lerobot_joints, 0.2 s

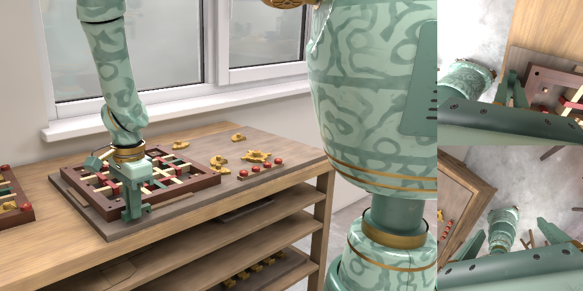R joints 98 47 -93 130 -122 107 -131, 346 -166 304, 0 0 -100, 0 -100 0, 110. L joints 73 116 -143 108 70 -22 -38, 9 549 45, 0 0 -100, 76 65 0, 13. Torso joints 406. Base. Camera -698 349 438, 94 2 -33, 2 -100 -1
{"right_j1.pos": 97.7, "right_j2.pos": 46.6, "right_j3.pos": -92.7, "right_j4.pos": 129.5, "right_j5.pos": -122.4, "right_j6.pos": 107.5, "right_j7.pos": -131.3, "right_grip.pos": 100, "left_j1.pos": 72.7, "left_j2.pos": 116.0, "left_j3.pos": -143.1, "left_j4.pos": 108.3, "left_j5.pos": 69.5, "left_j6.pos": -22.4, "left_j7.pos": -38.2, "left_grip.pos": 12, "t1.pos": 406.1, "forward.pos": 0.0, "left.pos": 0.0, "turn_left.pos": 0.0}

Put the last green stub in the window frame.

{"right_j1.pos": 97.7, "right_j2.pos": 46.5, "right_j3.pos": -92.7, "right_j4.pos": 129.5, "right_j5.pos": -122.4, "right_j6.pos": 107.5, "right_j7.pos": -131.4, "right_grip.pos": 100, "left_j1.pos": 65.1, "left_j2.pos": 117.9, "left_j3.pos": -134.6, "left_j4.pos": 111.1, "left_j5.pos": 75.3, "left_j6.pos": -23.4, "left_j7.pos": -42.3, "left_grip.pos": 0, "t1.pos": 406.2, "forward.pos": 0.1, "left.pos": 0.0, "turn_left.pos": 0.0}
